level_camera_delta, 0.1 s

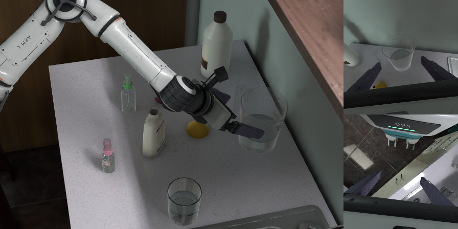R -344 830 541, 0 100 0, 59 0 80, 128. L 196 1013 962, 63 67 40, 53 0 -85, 128. Camera 2063, 2 72 69, 100 -2 0

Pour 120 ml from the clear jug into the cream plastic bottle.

done
